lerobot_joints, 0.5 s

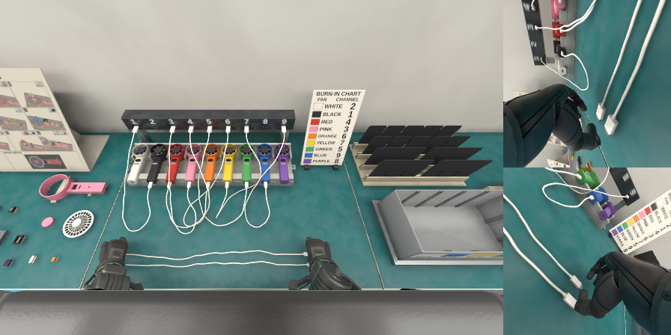R joints -28 39 -40 129 -31 -70 57, 246 -187 24, 0 -20 -98, 100 1 0, 12, tips 14 22 90, 14 57 92, 5 37 62, -8 33 56, -18 33 50. L joints -45 9 16 118 -28 -34 2, 247 427 28, 3 68 -73, -100 4 0, 15, tips 14 -20 90, 14 -59 92, 6 -36 63, -9 -34 56, -18 -33 50. Torso joints 817. Base. Head 0 56. Camera 121 0 695, 56 0 -83, 0 -100 0
{"right_j1.pos": -27.8, "right_j2.pos": 38.9, "right_j3.pos": -40.4, "right_j4.pos": 128.7, "right_j5.pos": -30.7, "right_j6.pos": -69.9, "right_j7.pos": 57.0, "right_grip.pos": 15, "right_thumb_x.pos": 14.4, "right_thumb_y.pos": 22.3, "right_thumb_z.pos": 90.4, "right_index_x.pos": 14.4, "right_index_y.pos": 56.6, "right_index_z.pos": 92.0, "right_middle_x.pos": 5.5, "right_middle_y.pos": 36.9, "right_middle_z.pos": 62.3, "right_ring_x.pos": -8.3, "right_ring_y.pos": 33.4, "right_ring_z.pos": 56.0, "right_little_x.pos": -17.8, "right_little_y.pos": 32.7, "right_little_z.pos": 49.9, "left_j1.pos": -45.2, "left_j2.pos": 8.8, "left_j3.pos": 15.9, "left_j4.pos": 118.2, "left_j5.pos": -27.8, "left_j6.pos": -34.4, "left_j7.pos": 2.0, "left_grip.pos": 18, "left_thumb_x.pos": 14.4, "left_thumb_y.pos": -20.0, "left_thumb_z.pos": 90.2, "left_index_x.pos": 14.1, "left_index_y.pos": -58.6, "left_index_z.pos": 91.7, "left_middle_x.pos": 5.5, "left_middle_y.pos": -36.3, "left_middle_z.pos": 62.6, "left_ring_x.pos": -8.6, "left_ring_y.pos": -33.6, "left_ring_z.pos": 55.6, "left_little_x.pos": -18.2, "left_little_y.pos": -33.3, "left_little_z.pos": 50.3, "t1.pos": 817.1, "forward.pos": 0.0, "left.pos": 0.0, "turn_left.pos": 0.0, "pan.pos": 0.0, "tilt.pos": 55.9}

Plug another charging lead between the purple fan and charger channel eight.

{"right_j1.pos": -27.5, "right_j2.pos": 38.8, "right_j3.pos": -40.3, "right_j4.pos": 128.6, "right_j5.pos": -30.3, "right_j6.pos": -70.0, "right_j7.pos": 56.8, "right_grip.pos": 15, "right_thumb_x.pos": 14.7, "right_thumb_y.pos": 22.1, "right_thumb_z.pos": 90.5, "right_index_x.pos": 14.4, "right_index_y.pos": 56.6, "right_index_z.pos": 92.0, "right_middle_x.pos": 4.7, "right_middle_y.pos": 37.1, "right_middle_z.pos": 62.1, "right_ring_x.pos": -8.3, "right_ring_y.pos": 33.3, "right_ring_z.pos": 56.0, "right_little_x.pos": -17.7, "right_little_y.pos": 32.7, "right_little_z.pos": 49.9, "left_j1.pos": -44.8, "left_j2.pos": 8.8, "left_j3.pos": 15.8, "left_j4.pos": 117.9, "left_j5.pos": -27.9, "left_j6.pos": -34.4, "left_j7.pos": 1.9, "left_grip.pos": 19, "left_thumb_x.pos": 14.4, "left_thumb_y.pos": -19.9, "left_thumb_z.pos": 90.2, "left_index_x.pos": 14.6, "left_index_y.pos": -58.0, "left_index_z.pos": 91.7, "left_middle_x.pos": 5.6, "left_middle_y.pos": -36.3, "left_middle_z.pos": 62.7, "left_ring_x.pos": -8.7, "left_ring_y.pos": -33.8, "left_ring_z.pos": 55.0, "left_little_x.pos": -17.7, "left_little_y.pos": -33.1, "left_little_z.pos": 49.8, "t1.pos": 817.1, "forward.pos": 0.0, "left.pos": 0.1, "turn_left.pos": 0.0, "pan.pos": 0.0, "tilt.pos": 55.9}
